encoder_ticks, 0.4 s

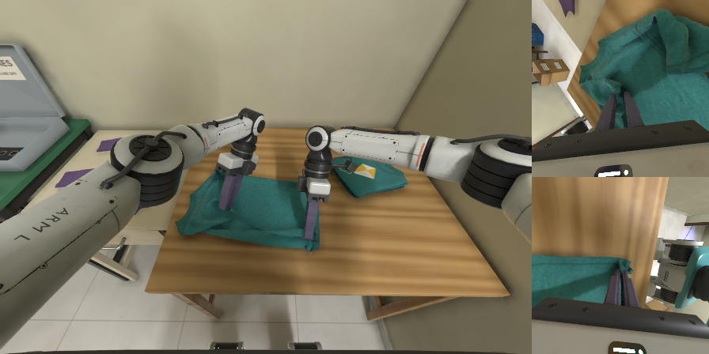R joints 78 23 -100 72 111 -91 -36, 395 -117 26, -53 7 -84, -84 10 54, 5. L joints 79 -10 -116 21 105 -104 -95, 490 122 26, -43 32 -84, 68 -49 -54, 20. Torso joints 336. Base. Head 0 49. Camera 148 0 542, 66 0 -75, 0 -100 0
2935,2307,910,2862,3309,1008,1635,5,2946,1933,732,2285,3247,867,962,20,336,0,0,2048,2049,2603

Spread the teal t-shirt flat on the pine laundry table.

2939,2308,913,2863,3310,1005,1636,22,2965,1963,741,2349,3251,881,996,22,336,0,0,2048,2049,2603
